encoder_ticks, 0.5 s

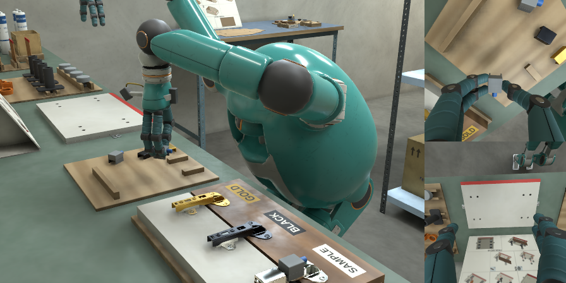R joints 28 147 13 60 -41 115 89, 422 -439 291, 0 0 -100, 0 100 0, 126, tips 0 -75 146, 12 74 147, -12 74 147. L joints 134 68 -72 107 -68 100 -67, 470 138 73, 0 0 -100, -75 -66 0, 19, tips 0 18 145, 12 -18 146, -12 -18 146. Torso joints 301. Base. Camera 867 1034 447, -47 -81 -35, -86 51 -2
2366,3719,2194,2731,1584,3360,3065,126,0,-75,146,12,74,147,-12,74,147,3574,2823,1233,3268,1278,3187,1288,19,0,18,145,12,-18,146,-12,-18,146,301,0,0,2048

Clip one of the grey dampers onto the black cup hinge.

2367,3718,2193,2733,1583,3359,3066,126,0,-75,146,12,74,147,-12,74,147,3578,3013,1227,3247,1284,3251,1290,4,0,7,141,12,-9,144,-12,-8,143,302,0,0,2048
